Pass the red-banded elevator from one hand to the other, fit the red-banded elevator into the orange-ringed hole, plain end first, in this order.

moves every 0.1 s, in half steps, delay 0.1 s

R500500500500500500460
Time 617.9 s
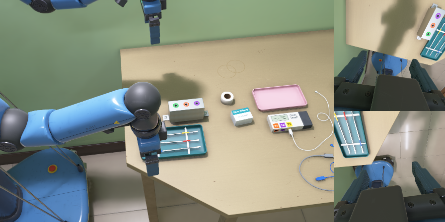C553 R484692360500600500521500402094e408658358 L484677464500600500521500402094e408642463

R502508510501500498460
R504520526501502498460
R508536547500506496500
R513550565501508492460
R515558576501508492460
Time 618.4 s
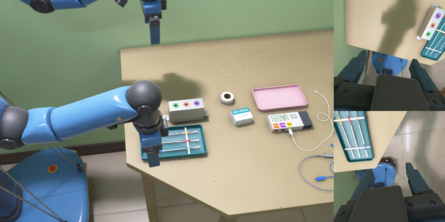C553 R486699368503600500518500402061e407658360 L484677464500600500521500402094e408641463

R515560581501508492470
R518560580502508490500
R519562578502508490500
R516566574502506490500
R513570567501506492500
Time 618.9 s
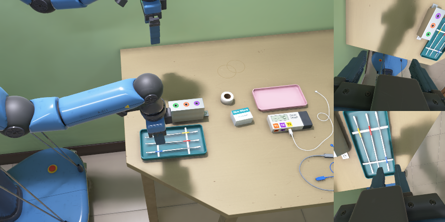C553 R491718391511599501510499401024e408657369 L484677464500600500521500402094e408641463

R509564550502506494500
R506552527
R502534510
R502512501501500498500
L498498499
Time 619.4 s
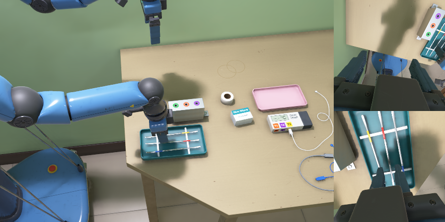C553 R493730399513599501508500400024e411655373 L484677464500600500521500402094e408641463

L498498499
hold
R500506500
R500516500
R500526500
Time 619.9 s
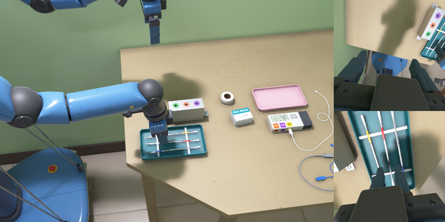C553 R493731398514599501508500400024e411655373 L484677464500600500521500402094e408642463

R498534499
R498534499
R500526500
R500516500
hold
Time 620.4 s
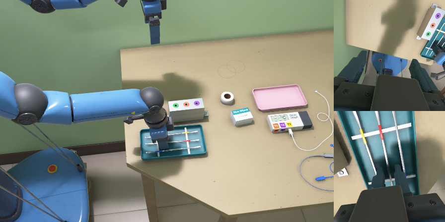C553 R493740398513599501508500400024e414653373 L484677464500600500521500402094e408641463

hold
R498498499500500500476
hold
R500500500
hold
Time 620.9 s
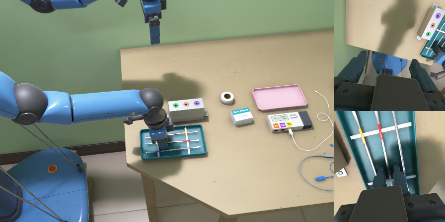C553 R492740398514599501508500400006e414653374 L484677464500600500521500402094e408641463

hold
hold
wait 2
R500476500 L500500496497502497500
R499452502501498498500 L502500490492506492500
R500436511508494492500 L505502483488510488500
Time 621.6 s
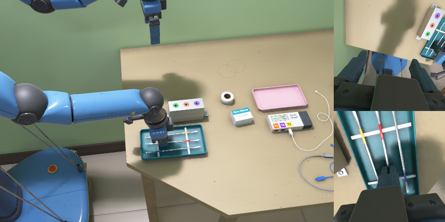C553 R493738398514599501508500400004e413654373 L484677464501600499521499402094e407642463

R502428520515490485500 L505504478485514485500
R501438527520486480500 L506504476482514481500
R500458530521484476500 L507502475482514481460
R502468531522484475500 L507502473482516481460
R504468532524484475500 L507502473482516481460
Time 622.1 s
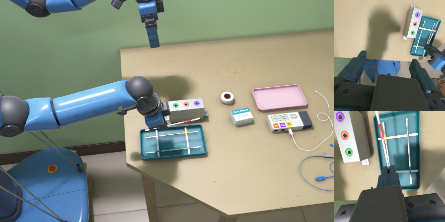C553 R493722404527595517519512403004e401660369 L486678458515598484507482402094e402647465

R501468533524482475500 L509502475482516481460
R501468533524482475500 L507502475480516480460
R499466532524484475500 L507502475479514482469
R499466532524484475500 L507502475481514483500
R499466532524484475500 L507500473482516481500
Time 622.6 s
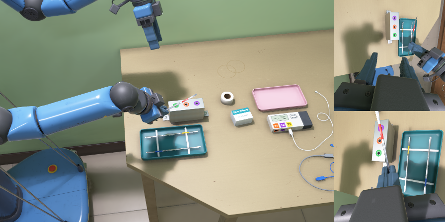C553 R493713413543580542539526411004e391664365 L488678450527589463488465407043e396651467

R500464530524484475500 L506500472480516480500
R498466530523482477500 L505502474480514480500
R497464532523482477500 L507502475482514481500
R495464531524484475500 L507508468482516481500
R496466529521484476500 L511512465483514484500
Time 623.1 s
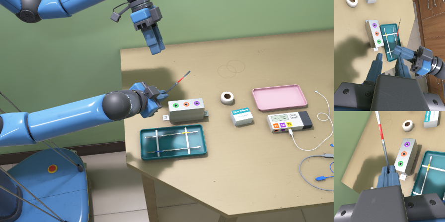C553 R493703422550557565559532426004e386666363 L490679443535575444467454418030e392654468

R497474523517488481500 L512516468490508489500
R498480514515492487500 L512518472496504494500
R499490508508494492500 L507512483
L502502496498500499500
hold
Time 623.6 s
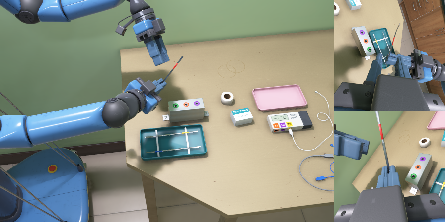C553 R492697427550538577571532438004e386666362 L493683435537566435457450425030e392654467

hold
hold
hold
L504506491
L509516484500500500486
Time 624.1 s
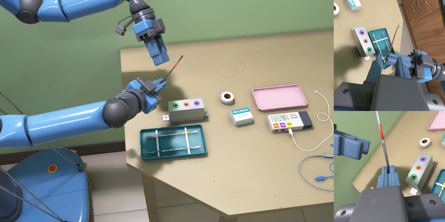C553 R492697427550539577571532438004e386666362 L493683435537566435457450425030e392654467

L513524475
L515526471
L513524475
L510518482
L505508489
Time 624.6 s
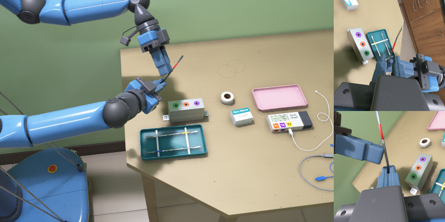C553 R492697427550539577571532438004e386666362 L496689429537566434457450425016e395652465

hold
hold
L499500502500500500484
hold
hold
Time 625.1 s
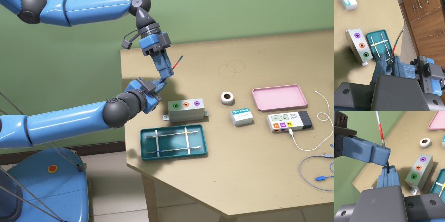C553 R492697427550539577571532438004e386666362 L497690428537566434457450425016e395652464

hold
hold
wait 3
R498498499500500500526
hold
hold
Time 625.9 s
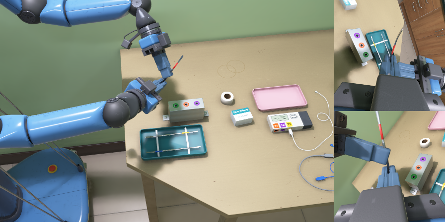C553 R492697428550539577571532437004e386666362 L497690428537566434457449425002e395652464

hold
hold
hold
R496496494
R489490480
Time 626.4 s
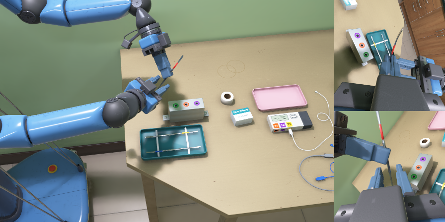C553 R492697427550539577571532438030e385666362 L497690428537566435457450425002e395652464

R477482464
R466476448 L498498499
R467478446 L501500498502500496500
R474486458 L504502500505498493500
R485492474 L513504501507496488500
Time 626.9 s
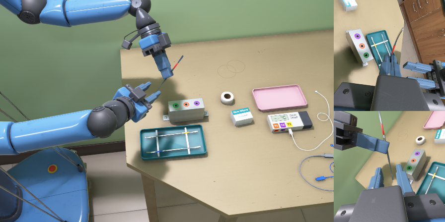C553 R485692416550539577571532437030e377667359 L497691428538566435456451425002e395652464

R493496491 L522508501509494480500
L526512500511494474500
L526512500514494473500
R500500500 L526512500514492473500
L526512500512492472500
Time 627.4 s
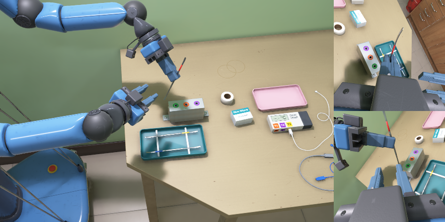C553 R484691414550539577571532438030e374668359 L504693428555562444452469418002e392654462

L523514501514492473500
L522516501513492475500
L523516501511492474500
L523516501510494476500
L518514499511496481500
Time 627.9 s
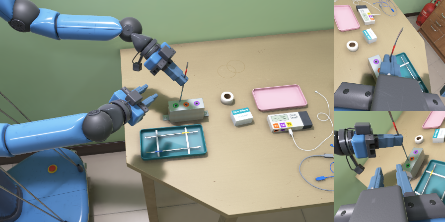C553 R483691413550539577571532438030e374668359 L511698428573552456453491412002e389656460

L513510499509496484500
L509506500504496491500
hold
hold
hold
L497504501
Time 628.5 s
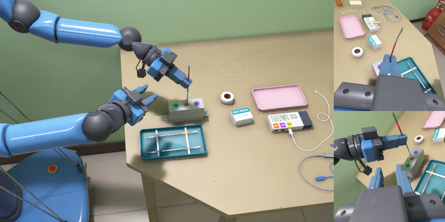C553 R483691413550539577571532438030e374668359 L513700428579547460455500411002e389656459

L496508500
L496516500501500498500
L498524499
L498530499
L499532497
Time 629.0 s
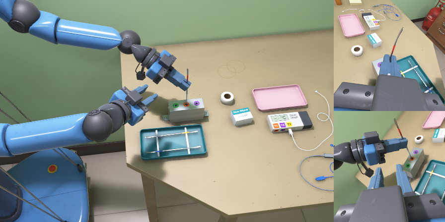C553 R483691413550539577571532438030e374668359 L513704428579546460455500411002e390655458

L501534498
L500536500
L500532500
L499526502
L497520501
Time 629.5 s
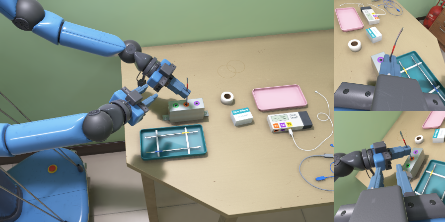C553 R483691413550539577571532438030e374668359 L513714427579546460455500411002e395652458

L500516500
L500512500
L500508500
hold
hold
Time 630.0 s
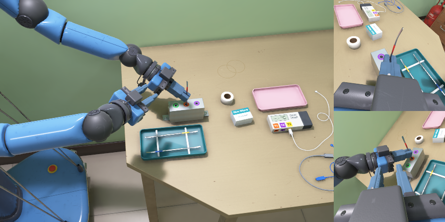C553 R483691413550539577571532438030e374667359 L513716428579546460455500411002e397650458

hold
L502500501500500500500
hold
hold
hold
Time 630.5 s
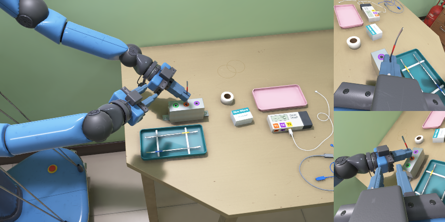C553 R483691413550539577571532438030e374668359 L513716428579546460455500411002e397651458

hold
hold
hold
hold
L500500500500500500532
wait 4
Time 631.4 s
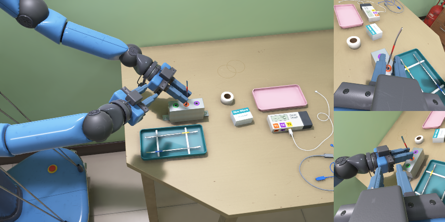C553 R484691413550539577571532438030e374668359 L513717428579546460455500411032e397651458

hold
hold
L492496503
L479494508501500503500
L462484516
L448470525
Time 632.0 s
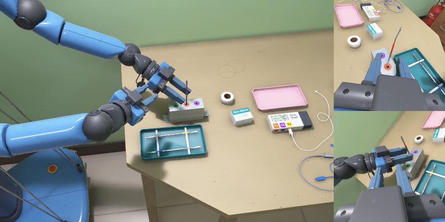C553 R484691413550539577571532438030e374668359 L510716429579547460455500411034e389656459

L439464530
L436462531
L448468525
L463478519
L481488509
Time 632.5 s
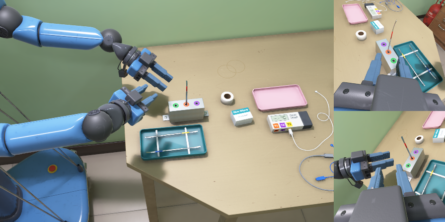C553 R483691414550539577571532438030e374668359 L495707436579547461455500411034e371664462

L493496501
hold
hold
hold
hold
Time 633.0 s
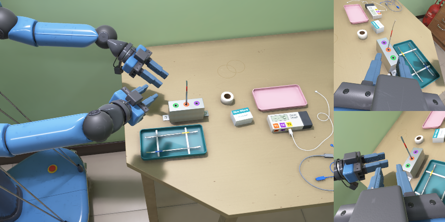C553 R484691413550539577571532438030e374668359 L493706437579547460455500411034e368665462

hold
hold
hold
hold
hold
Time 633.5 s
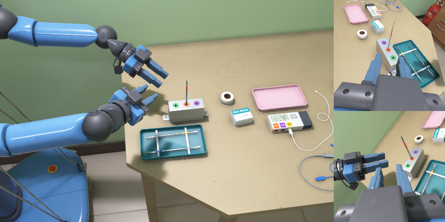C553 R483691413550539577571532438030e374668359 L493706437579547460455500411034e368665462

done
